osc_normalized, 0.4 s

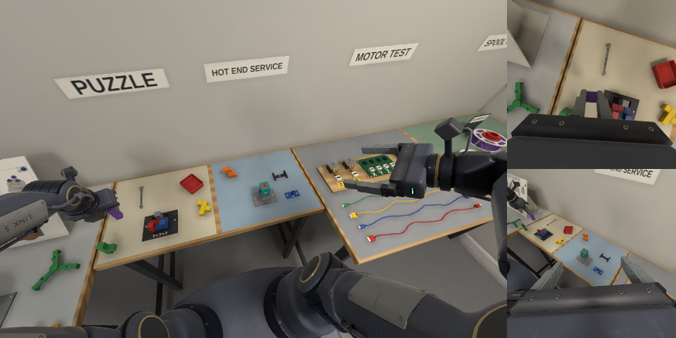R 258 -341 345, 71 47 -52, 61 -79 12, 110. L 449 345 138, 40 8 -91, 20 -98 0, 18. Base. Camera 45 -21 671, 63 -18 -76, -27 -96 0

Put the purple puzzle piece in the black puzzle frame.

[-0.001, -0.002, 0.000, 0.000, 0.000, 0.000, -1.00, 0.006, -0.431, -0.035, 0.002, 0.004, -0.276, 0.83, 0.000, 0.000, 0.000]
